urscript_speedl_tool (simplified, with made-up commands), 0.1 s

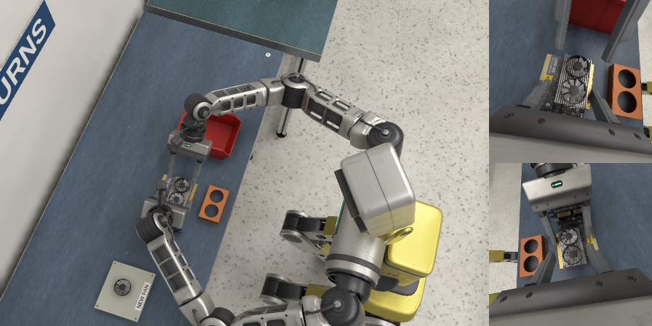R -95 1310 519, -21 73 -65, -95 -1 30, 58. L -116 1359 464, 18 78 60, 96 0 -29, 75. Base. Camera 1377, 5 92 39, 100 -6 0

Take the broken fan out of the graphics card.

right: speedl(in_tool([-0.040, 0.003, 0.065, 0.00, 0.00, 0.00]), a=5)
right: rq_move(120)
left: speedl(in_tool([0.000, 0.000, 0.000, 0.00, 0.00, 0.00]), a=5)
left: rq_move(81)
set_base([0.000, 0.000, 0.00])
